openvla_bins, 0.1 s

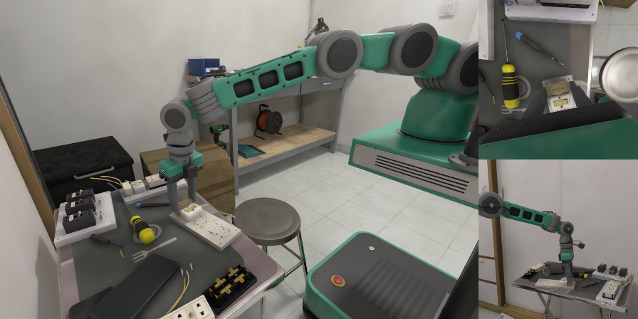R -161 121 677, -8 88 48, 63 -33 71, 54. Camera 435, -2 -91 -41

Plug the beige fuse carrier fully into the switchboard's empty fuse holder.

128 129 128 128 128 128 102
